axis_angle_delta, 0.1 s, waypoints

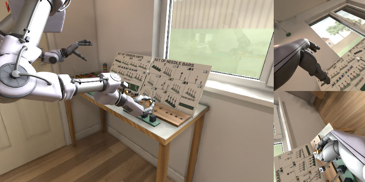R 361 -343 129, 99 17 0, 11 -63 -77, 11, tips 15 34 125, 22 59 125, 5 61 126, -12 42 59, -27 39 54. L 289 257 298, 92 -15 -37, -34 20 -92, 96, tips 15 12 123, 26 -105 124, 5 -106 125, -16 -106 122, -40 -102 103. Base. Camera -75 -851 434, 54 76 -35, 82 -57 1

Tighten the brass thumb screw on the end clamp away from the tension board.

right position: 0.0 0.0 0.0; rotation: -0.77 -0.52 0.36 0.6; gripper: 1.9; thumb: 0.0 -0.4 0.0; index: 0.0 0.4 0.0; middle: 0.0 0.4 0.0; ring: 0.0 -0.1 0.1; little: 0.0 0.0 0.1
left position: 0.0 0.0 -0.1; rotation: -0.11 0.99 0.10 0.1; thumb: 0.0 0.0 0.0; index: 0.0 0.0 0.0; middle: 0.0 0.0 0.0
base: 0.0 0.0 0.0
